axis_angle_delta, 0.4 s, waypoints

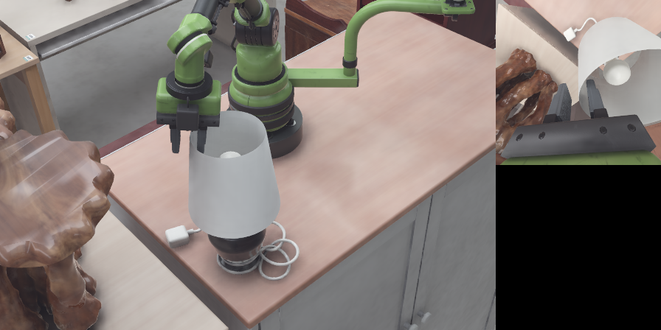R 371 -82 285, 1 -12 -99, -9 99 -12, 28. Camera 1213 123 978, -75 -10 -66, -8 99 -5

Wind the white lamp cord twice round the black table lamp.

position: -5.2 2.3 -0.1; rotation: 0.00 0.00 -1.00 57.4
